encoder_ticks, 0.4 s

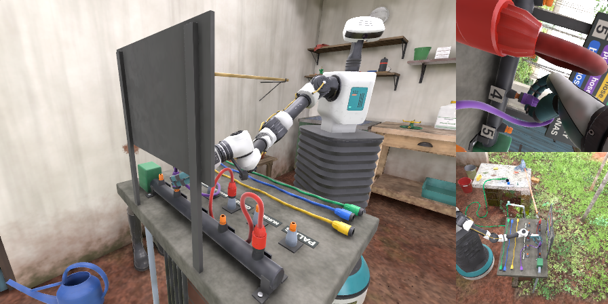R joints 28 49 47 -24 -38 2, 432 -825 106, -26 -87 -42, 95 -30 4, 19, tips 16 32 123, 22 67 125, 5 65 124, -10 43 56, -22 42 51. Torso joints 337. Base. Camera 1010 -754 358, -95 13 -29, 13 99 2
2362,2604,2587,1775,1615,2070,19,16,32,123,22,67,125,5,65,124,-10,43,56,-22,42,51,337,0,0,2048

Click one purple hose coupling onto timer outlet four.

2332,2597,2532,1653,1689,2251,4,19,61,110,21,49,119,5,53,120,-11,43,56,-21,41,51,337,0,0,2048
